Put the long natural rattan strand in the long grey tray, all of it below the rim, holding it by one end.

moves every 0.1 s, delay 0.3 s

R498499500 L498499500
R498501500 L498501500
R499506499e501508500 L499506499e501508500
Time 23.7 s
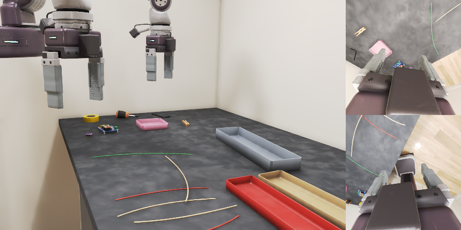C512 R453528394499600500454499411094e406420400 L488527498500600500454500411094e446413495

R499514499e500516499 L499513499e500515499
R499520499e500521500 L499519499e500521500
R499524500e502524500 L499524500e502524500
R498524500e502524500 L499524500e502524500
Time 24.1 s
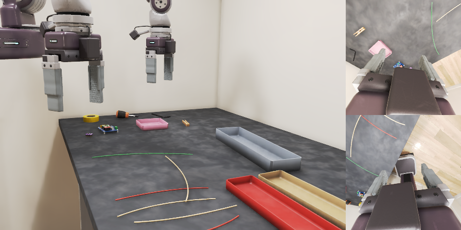C512 R453532394499600500454499411094e406423400 L488530498500600500454500411094e446416495

R498522500e501523500 L499522500e501523500
R498522499e501523500 L498521499e501522500
R499519499e500521500 L498518499e500520500
R499519500e500521500 L499518500e500521500
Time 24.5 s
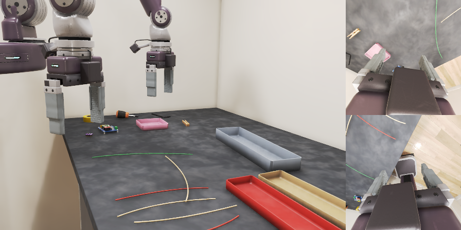C512 R453542394499600500454499411094e407434400 L488541498500600500454500411094e447426495

R498520500e500522500 L499520500e500522500
R498521500e501522500 L498521500e501522500
R499519499e501520500 L498519499e500520500
R499518499e500520500 L499517499e500520500
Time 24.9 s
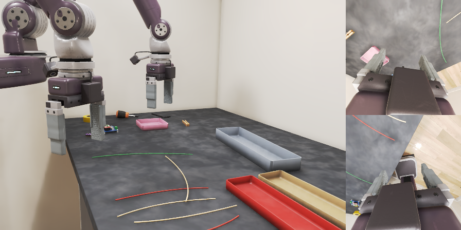C512 R453552394499600500454499411094e406443400 L488550498500600500454500411094e447436495

R499515500e498518500 L499514500e498518500
R499509500e498513500 L498509500e498513500
hold
hold
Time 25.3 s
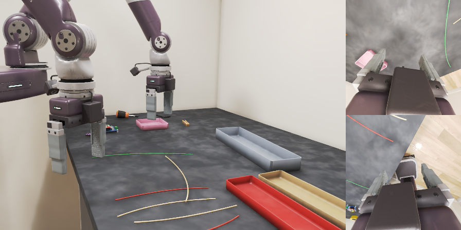C512 R453560394499600500454499411094e406451400 L488558498500600500454500411094e446444495

hold
hold
hold
L500500494500502500496
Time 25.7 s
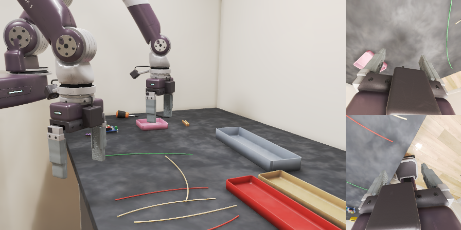C512 R453560394499600500454499411094e406453400 L488559498500600500454500411094e446445495

L500501488500505500486
L501503480500508500500
L503505472500511500487
L504506465500514500500
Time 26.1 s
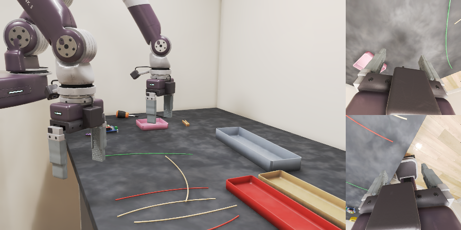C512 R453561394499600500454499411094e406453400 L488559496500600500451500413080e447446494

L504507461500516499488
L504507460499517499500
L503507459499517500487
L504507459499517500500
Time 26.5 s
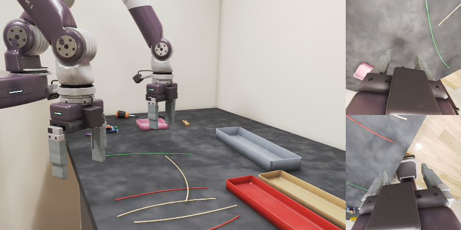C512 R453561394499600500454499411094e406453400 L491562482500600501435501424055e449449485

L505507460499516500490
L504506463500515500500
L503505468500513499496
L502504477499509499500
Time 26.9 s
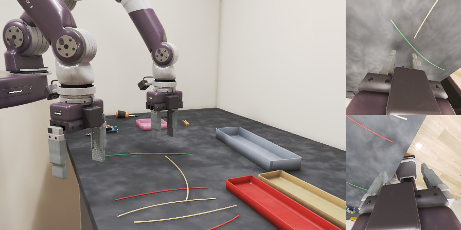C512 R453561394499600500454499411094e406453400 L494566462499600500416500445032e451454475

L501502485499506500500
hold
L500499498
L499499500
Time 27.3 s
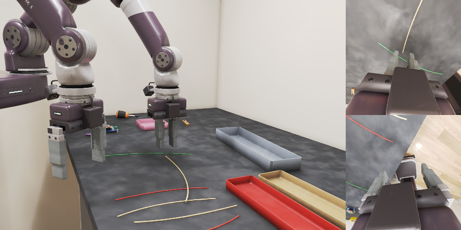C512 R453561394499600500454499411094e406453400 L495568454500600501410500456028e452458468

hold
hold
hold
L498498500
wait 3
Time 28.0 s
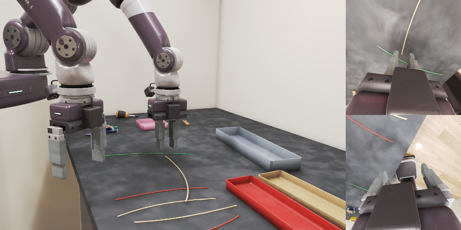C512 R453561394499600500454499411094e406453400 L495568453500600500410500457028e451458468

L500503500500501499497
L500508501500502499496
L500512501
L500514501500501500497
L500511500
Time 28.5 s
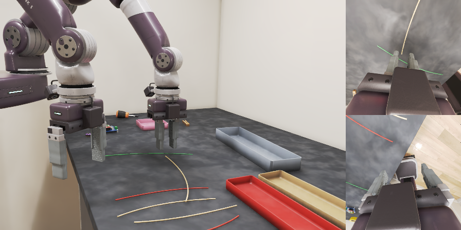C512 R453561394499600500454499411094e406453400 L495569453500600500409500458024e452459468

L499506500500500499497
L498503500
L498502500500500500497
L499501500
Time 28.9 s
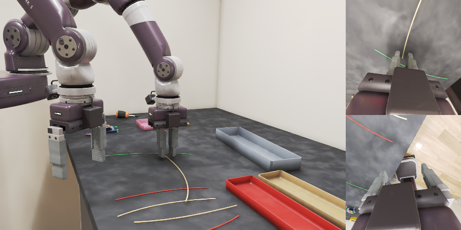C512 R453561394499600500454499411094e406453400 L496575454500600500409500459018e454463468

L499500500500500500497
hold
L499500500500500500497
hold
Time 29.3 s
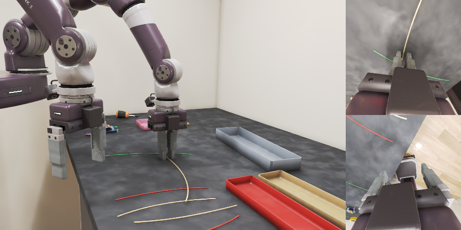C512 R453561394499600500454499411094e406453400 L495576454500600500409500459012e454463468

L499500500500500500497
hold
hold
hold
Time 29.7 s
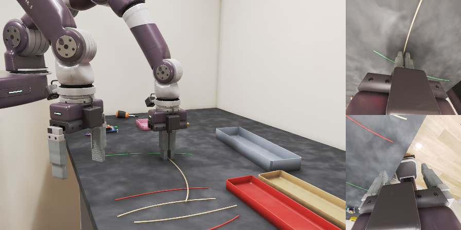C512 R453561394499600500454499411094e406453400 L495576454500600500409500459001e454463468

L499495500
L499489500
L499481500
L499475501
L501473503
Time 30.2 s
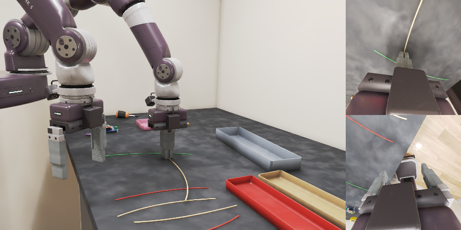C512 R453561394499600500454499411094e406453400 L495574454500600500409500459001e453462468

L504476505
L506482505
L506488504500499500500
hold
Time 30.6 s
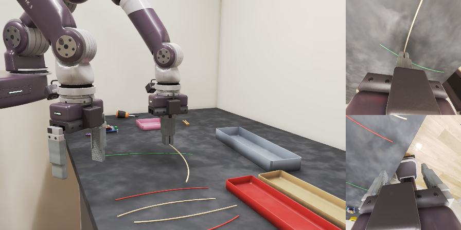C512 R453561394499600500454499411094e406453400 L496563455501600500409501459001e450455470

L500498501
hold
hold
L504499505
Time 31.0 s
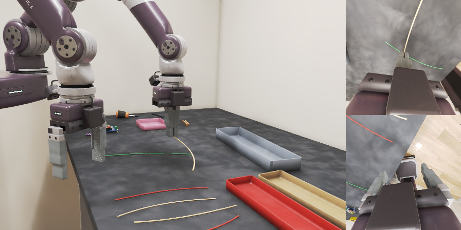C512 R453561394499600500454499411094e406453400 L498560456500600500409500458001e450454471

L511499510500499498500
L520499518501498496500
L528499525502498494500
L534499530502498493500
L538499533503497492500
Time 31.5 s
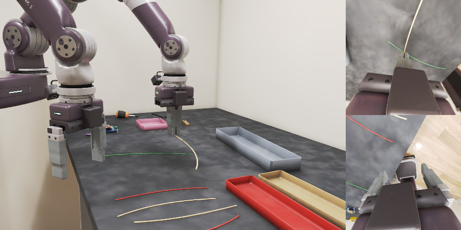C512 R453561394499600500454499411094e406453400 L503560461503600501410503457001e452455473

L539499535503496492500
L539499535503497492500
L540498535503497491500
L539498535503497491500
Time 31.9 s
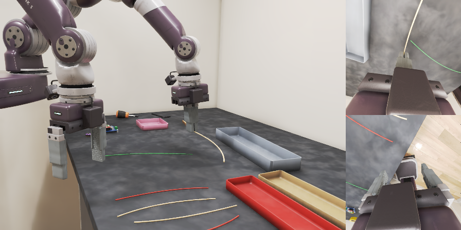C512 R453561394499600500454499411094e406453400 L519561475513599504413513453001e457461480

L536498532503497492500
L531498528503497493500
L523498521503498494500
L515498514502499496500
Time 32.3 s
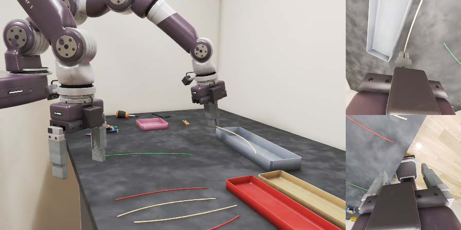C512 R453561394499600500454499411094e406452400 L536560490523597509417524450001e462470487

L507498506501499498500
hold
hold
hold
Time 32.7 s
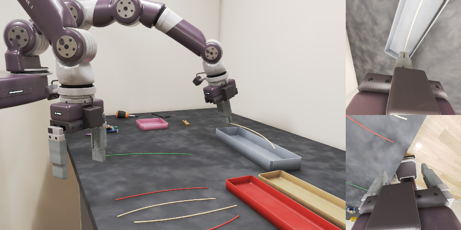C512 R453561394499600500454499411094e406452400 L543560497527595512419529449001e464476490

hold
hold
hold
L498498499
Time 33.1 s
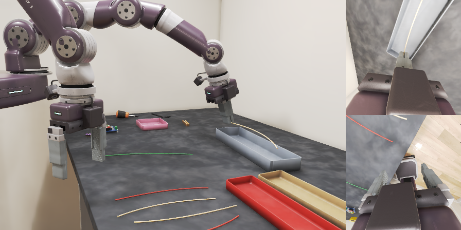C512 R453561394499600500454499411094e406453400 L544560497528595512420530449001e464476490

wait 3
L500504500500500499500
L502509501
L504515502
L506520502500501499500
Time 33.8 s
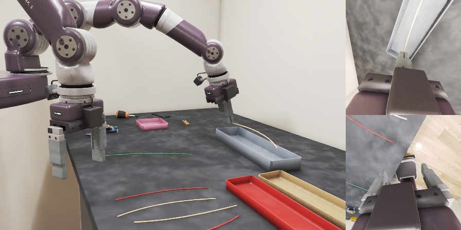C512 R453561394499600500454499411094e406453400 L544560497528595512420530449001e464476490

L505520502
L504516502
L502510501
L500505501
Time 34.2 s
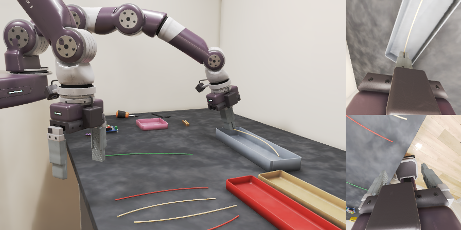C512 R453561394499600500454499411094e406453400 L546569498529595512419531449001e466485491

L499503500
L500501500
L499500500
hold
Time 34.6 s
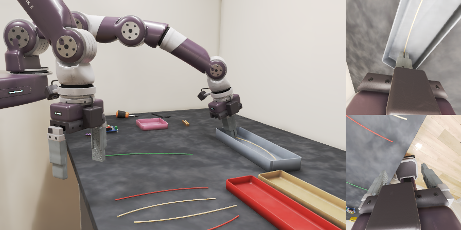C512 R453561394499600500454499411094e406452400 L548573498529595512420531449001e467490491

hold
L498499500500500500508
hold
hold
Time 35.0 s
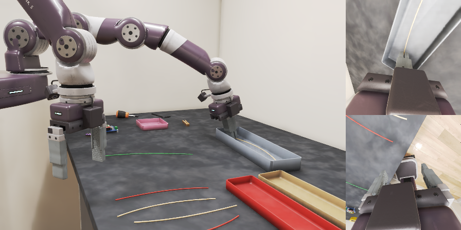C512 R453561394499600500454499411094e406453400 L548573498529595512420531449001e467491491

hold
L498498499
L497493499
L495486498
L492477497
